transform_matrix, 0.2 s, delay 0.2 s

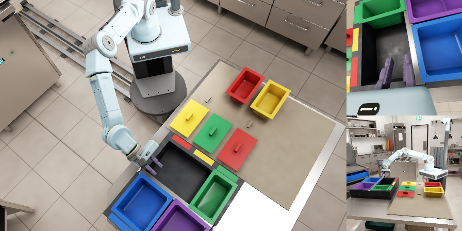R 826 -80 130, 62 52 -59, 65 -76 1, 23. Camera 1095 -10 1081, -45 4 -89, 20 98 -6
matrix: 0.446 0.647 0.619 0.826 0.386 -0.763 0.519 -0.080 0.808 0.008 -0.590 0.130; gripper: 0.023

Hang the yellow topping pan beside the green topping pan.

matrix: 0.462 0.646 0.608 0.782 0.394 -0.763 0.512 0.009 0.794 0.003 -0.607 0.138
